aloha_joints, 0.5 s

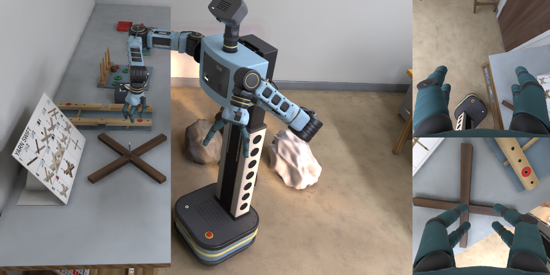R joints 93 45 -97 114 -96 86 47, 440 -149 181, 9 -7 -99, -92 -39 -5, 41, tips 19 -29 131, 19 28 131, -19 28 131, -19 -28 131. L joints 130 91 -89 114 -97 110 -23, 402 471 436, 42 24 -88, 73 -67 16, 112, tips 19 66 131, 19 -66 131, -19 -66 131, -19 66 131. Torso joints 754. Base. Camera 1017 1185 1196, -47 -63 -61, -83 55 7
[2.266, 1.584, -1.546, 1.990, -1.695, 1.914, -0.406, 1.00, 0.019, 0.066, 0.131, 0.019, -0.066, 0.131, -0.019, -0.066, 0.131, -0.019, 0.066, 0.131, 1.625, 0.777, -1.697, 1.990, -1.679, 1.506, 0.825, 0.37, 0.019, -0.029, 0.131, 0.019, 0.028, 0.131, -0.019, 0.028, 0.131, -0.019, -0.028, 0.131, 0.754, 0.000, 0.000, 0.000]

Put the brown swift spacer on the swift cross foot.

[2.265, 1.584, -1.546, 1.989, -1.697, 1.914, -0.406, 1.00, 0.019, 0.066, 0.131, 0.019, -0.066, 0.131, -0.019, -0.066, 0.131, -0.019, 0.066, 0.131, 1.660, 1.318, -1.736, 2.314, -1.840, 1.532, 0.463, 0.40, 0.019, -0.030, 0.132, 0.019, 0.030, 0.131, -0.019, 0.030, 0.131, -0.019, -0.031, 0.131, 0.754, 0.000, 0.000, 0.000]
